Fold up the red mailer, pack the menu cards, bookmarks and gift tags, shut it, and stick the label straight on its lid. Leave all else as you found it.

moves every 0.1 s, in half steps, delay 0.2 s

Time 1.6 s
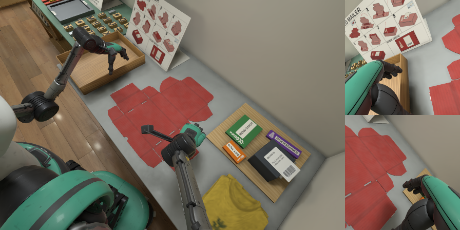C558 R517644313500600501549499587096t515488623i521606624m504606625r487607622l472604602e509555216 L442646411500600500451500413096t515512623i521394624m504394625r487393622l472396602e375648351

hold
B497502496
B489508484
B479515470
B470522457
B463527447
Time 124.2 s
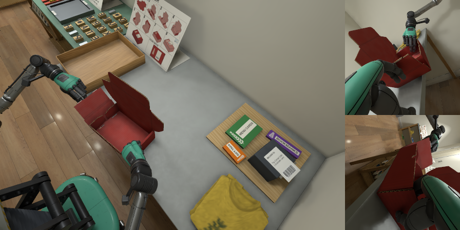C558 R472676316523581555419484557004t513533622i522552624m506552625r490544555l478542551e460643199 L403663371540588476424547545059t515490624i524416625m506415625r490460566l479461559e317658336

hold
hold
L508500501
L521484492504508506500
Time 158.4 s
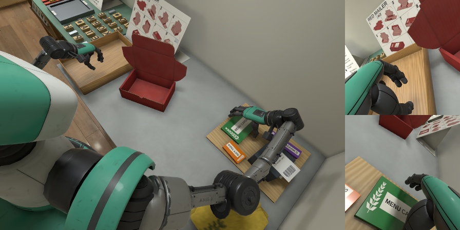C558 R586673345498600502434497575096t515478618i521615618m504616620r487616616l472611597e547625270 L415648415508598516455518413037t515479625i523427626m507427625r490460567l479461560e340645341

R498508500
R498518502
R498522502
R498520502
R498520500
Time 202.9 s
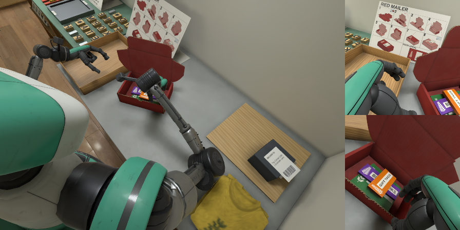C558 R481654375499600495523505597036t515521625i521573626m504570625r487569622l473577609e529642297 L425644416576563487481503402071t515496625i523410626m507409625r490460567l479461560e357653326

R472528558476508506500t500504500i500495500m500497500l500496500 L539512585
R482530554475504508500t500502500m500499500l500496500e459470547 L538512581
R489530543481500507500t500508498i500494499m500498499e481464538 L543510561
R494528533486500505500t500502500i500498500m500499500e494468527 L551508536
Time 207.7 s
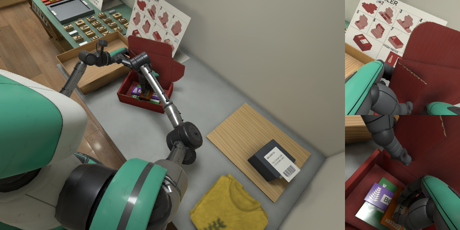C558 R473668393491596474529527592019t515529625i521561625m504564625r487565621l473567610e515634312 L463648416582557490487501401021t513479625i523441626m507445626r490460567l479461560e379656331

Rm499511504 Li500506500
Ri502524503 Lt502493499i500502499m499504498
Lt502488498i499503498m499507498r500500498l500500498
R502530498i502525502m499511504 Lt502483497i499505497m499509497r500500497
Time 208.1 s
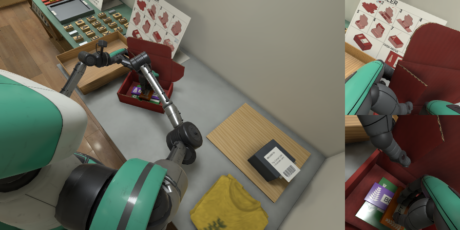C558 R473668393491596474529527592019t515529625i521562625m504564625r487565621l473567610e515634312 L463648416581557490487501401017t514478624i524447626m507445625r490460567l479461560e378656330

Li499506497m499508496r500500497l501500497
Ri502525502m499511504 Lt501489498i499506498m499509497r500500497
R502530498i502524503 Lm500509497r500500497l501500498
Ri502524503 L500504506i499505498m500510496r500500497l500500498
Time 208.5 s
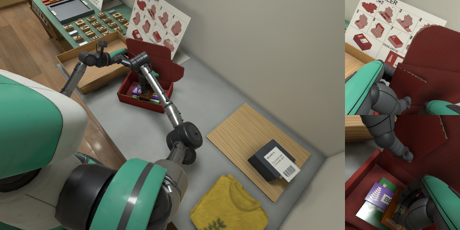C558 R473668393491596474528527592020t515529625i521564624m504564625r487565621l473567610e515634312 L463648416581557490487501401005t515470624i523450624m505449625r490460563l479461557e378656330

L501506508t500490497r500500497l500500498
L501506508t500489497i499504499m499508496r500500497l500500498
R502530500m500510504 L501506508
Lr500499498l500499498
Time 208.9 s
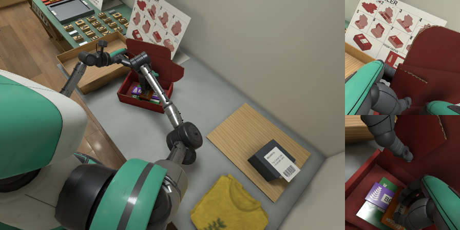C558 R473668393491596474528527592021t515529625i521565625m504565625r487565621l473567610e515634312 L463648416582557490487501401005t515470624i523451624m507450625r491461560l479461554e379656330

hold
Lt499491498i499503499m499506497
R502530500m500509503 Lt500496499i500501499m500502499l500500501
L498506506t500501500i500499500m500499500r500501501l500501501
Ri501522502m500508503 Lt500501500m500499500
L497504508t500502500i500498500m500498500
L487500509t500502500i500497500m500498500
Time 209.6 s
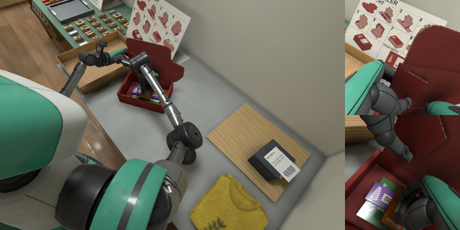C558 R473668393491596474528527592022t515529625i521565625m504566626r487565621l473567610e515634312 L463648416582557490487501401007t515472624i523450624m507449626r491460558l479460553e378656331

L477496510t500504499i500493500m500494499r500500501l500500501
Ri501521502m500507503 L473492510t500508500i500484501m500485500r500500502l500500503
Ri501521503 L469490512t500514500i500480501m500480500r499499505
L457488515t501513500l500500503
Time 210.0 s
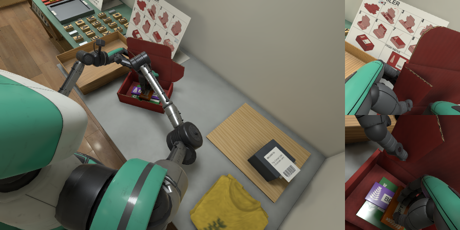C558 R473668393491596474528527592021t515529625i521565625m504566626r487565621l473567610e515634312 L460647417581557490487501401016t515477624i523446625m507445625r491461559l478461553e377656331

L447486514t501509499m499493500r500499503l500500503
Ri501521502 L439482513t501500500r500500502
L441482513t500495500i501499500r500500502
Rm500506502 L461490511t500492501l501500501
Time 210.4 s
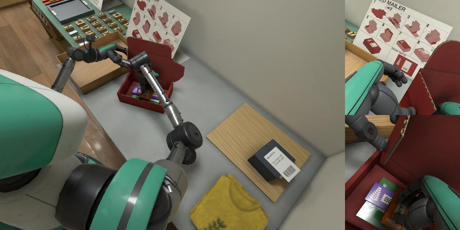C558 R473668393491596474528527592021t515529625i521564626m504566626r487565621l473567610e515634312 L450644418582557490488501401049t515491624i523427626m507426626r490460564l478461557e372654331

Ri502522501 Lt500493500r500500501
Lt500494500
Rm500506502 Ll500500501
R502528498
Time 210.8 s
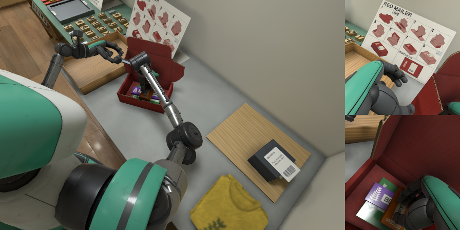C558 R473668393491596474528527592021t515529625i521564625m504565626r487565621l473567610e515634312 L442641420582557490487501401042t515483624i524426626m506426626r490460566l479461559e367653331

Rm499506503
R502516494t500495499i502527501m499511502r500505500l500505500 L495504490501502508500t500496500i500506500m500506500
R501492488t500490500i501534500m499518502r500511500l500510500e514490501 L483504459504506524500t500490500
R508468471502500498500t500485500i501539496m500523500r500515500l500515500e538482493 L473504432505510538500i500506500m500506500
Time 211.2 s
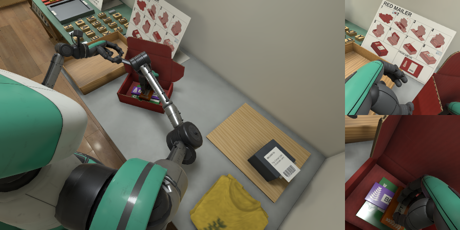C558 R473668393491596474528527592022t515529625i521565625m504566625r487565622l473567610e515634312 L441641419581557490487501401039t515481624i524426626m506426626r490460566l479461560e367653331

R524450448516500493500t500483500i500535492m500518498r500516500l500517499e562494469 L470502420507512542500t500496500i500505500m500505500
R545438434528502496500t500484499i499505498r500515500e576504444 L484504415507512544500i499502500m500502500
R567442435533506506500t500489500i499488503m500502499e586512421 L511512413508514550500t500491498i499506499m500505498r500500499l500500498
R585452453532508520500i499483505l501502500 L546518424508514554500t500499500i500502500m500501500r500499500l501500500
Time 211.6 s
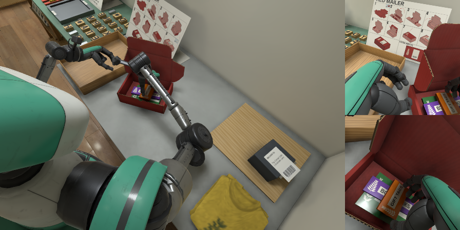C558 R476660385494598482529519594073t515511625i522608621m504591626r487583622l472586609e523633309 L435643405562578489480501402023t516472624i524434626m506434626r490460566l479461560e358652328

R599472482527510538500e570524390 L580528446508510552500t500493499i500505499m500504499r500500499l500500499
R606482502524512550500i500495501l500501500 L601530460507506546500t499503501i500499500m500499501r500500501l500500501
R609486508524512554500l499503499 L606530464507506544500i500498500
R607484510524512554500 L600530472503506540500t500504501
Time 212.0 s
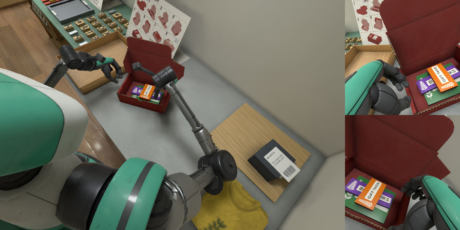C558 R494651378474596505533504594074t515503625i521592626m504591625r487590622l473590609e540636289 L446648391528595490473498404014t515467624i524438625m506437625r490460565l479461559e360648334

R605484510524512554500 L591532487495506535500
R602488518524512550500 L577534504486504527500
R593494537523510544500 L558536524479504518500e572466523
R574500557517508535500 L542536531477502510500e546458527
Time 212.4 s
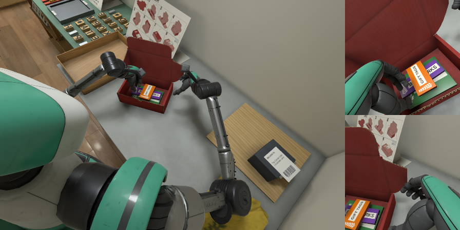C558 R519646382437572527541502591073t515503625i521590626m504591625r487590622l472593608e548639266 L467656387497599487471486405020t515471625i524436625m506436626r490460566l478461560e388642346

R550506572509506519500 L528532530480500505500e528460524
R528508580505504508500 L518530523486500501500e517474515
R516510581 L507528516
R502510574 L503522508
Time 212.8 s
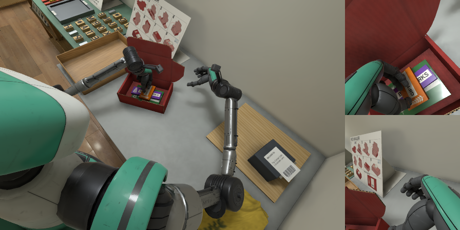C558 R531647395427558535544502590073t515503625i521590626m504591625r487590622l472593608e544641272 L474663392491596473472472408020t515471625i524436625m506436626r490460566l479461560e395635350

R480508558 L500512504
R461508543
R452506532
R459504521
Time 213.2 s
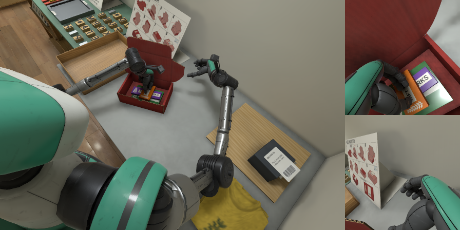C558 R528649410426558535544502590073t515503625i521590626m504591625r487590622l472593608e538639289 L475666393492596472471471409019t515471625i523437625m506436625r490460566l479461560e396635350

R479502510
R494500502500500500500
Li501498501m501499500
hold
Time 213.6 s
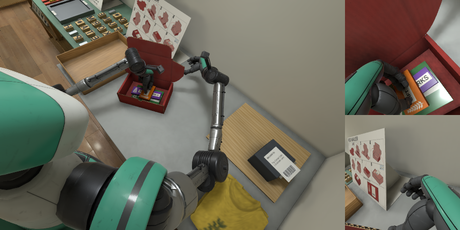C558 R523650413427558536544501590073t515503625i521590626m504591625r487590622l472593608e536640291 L475666393492596472471471409019t515471625i524437625m507436625r490460566l478461560e396635350

L500504498
L500510498i500497501
L500512498m499500500
R500500500
L498512498i501495501
L498512498498500502500
Li501494502
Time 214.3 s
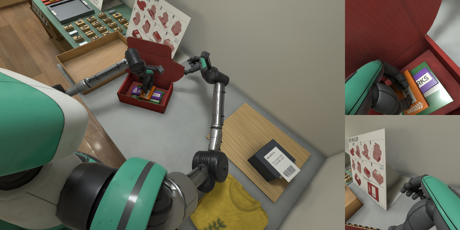C558 R523649413427558536544501590073t515503625i521590626m504591625r487590622l472593608e536640291 L475667393492596473471472409018t515471625i523438625m506436625r490460566l479461560e396635350

R498500494t500504500i500496500m500495500r500495500l500492501 L498512498
R493500483502502500500 L498516498i501493502
R490502471i500496500m500495500r500495500l500493501 L498520498i501492502
R485502463t500503500i500496500m500495500r500495500l500494500 L498522496m501498501
R479502459t500503500i500496500m500495500r500495500l500495500 L498524496i502490503
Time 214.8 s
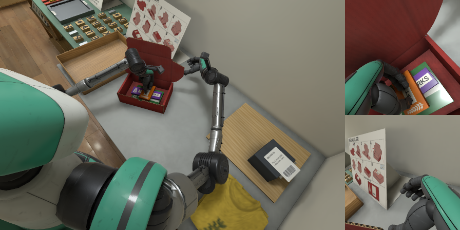C558 R522649411427558536545501589066t515506625i521587626m504587625r487587622l472586609e537641289 L475667394492596473471472408018t515471625i523439625m506437625r490460566l479461560e396635350

R471502462t500503500i500496500m500495500r500495500l500495500 L498526496i502489503m501497502
R463500467t501503500i500495500m500495500r500495500l500495500 Li502488503m500496502
R456500475t501503500i500495500m500495500r500495500l500495500 L496526494i502486503m500495502
R449502486t502504500i500495500m500495500r500495500l500495500
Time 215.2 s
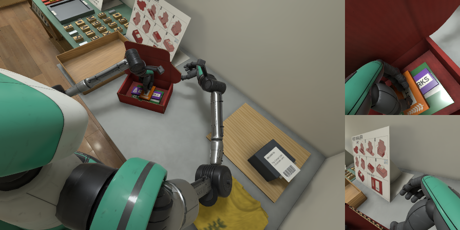C558 R517649401427558537546500589052t513514625i521582626m504581625r487580622l472578609e539645279 L475667394493596474471473408016t515471625i523440624m506438624r490460566l479461560e396635350

R446504496t502504500i500495500m500495500r500495500l500495500 Li503485503m501494502
R446502508t503503500i500494500m500495500r500495500l500495500 Li503484504m501494503
R451502520t502503500i500494500m500495500r500495500l500495500 Li503484504
R460502527t502502500i500494499m500495500r500495500l500495500 L498528496i503483504m500494503
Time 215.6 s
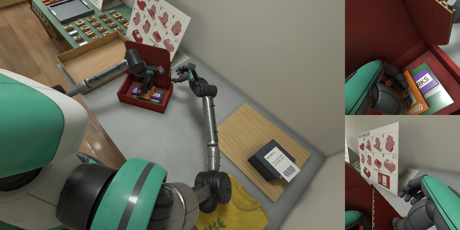C558 R507649398427557537545500589038t513522624i521575626m504574625r487573622l472572609e537647277 L475667394493596474471473408017t515471625i523439624m506437624r490460566l479461560e396635350

R470504530t502503500i500494499m500495500r500495500l500495500 Li503482503m500494503
R478504532t502498500i500495500m500495500r500495500l500495500 Lm500493503
R486502531m500495500r500495500l500495500 Li503481503
R494502525i500497500m500495500r500495500l501495500 Li504480503
